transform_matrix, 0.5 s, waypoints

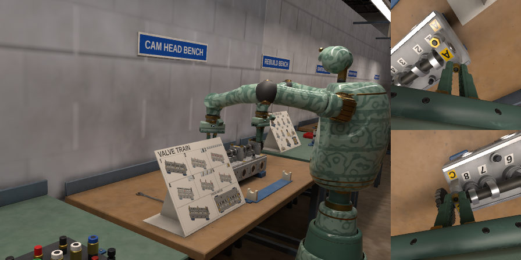R 428 -117 195, 0 0 -100, 41 91 0, 12. L 585 254 195, 0 0 -100, 90 44 0, 12. Base. Camera 119 1770 534, 33 -93 -16, -94 -35 6
right matrix: -0.912 0.410 0.000 0.428 0.410 0.912 0.000 -0.117 0.000 0.000 -1.000 0.195; gripper: 0.012
left matrix: -0.443 0.896 0.003 0.585 0.896 0.443 0.000 0.254 -0.002 0.003 -1.000 0.195; gripper: 0.012
base: 0.000 0.000 0.000

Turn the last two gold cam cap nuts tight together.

right matrix: -0.011 1.000 -0.002 0.427 1.000 0.011 -0.001 -0.117 -0.001 -0.002 -1.000 0.195; gripper: 0.000
left matrix: 0.634 0.774 -0.002 0.585 0.774 -0.634 -0.002 0.255 -0.003 0.000 -1.000 0.196; gripper: 0.000
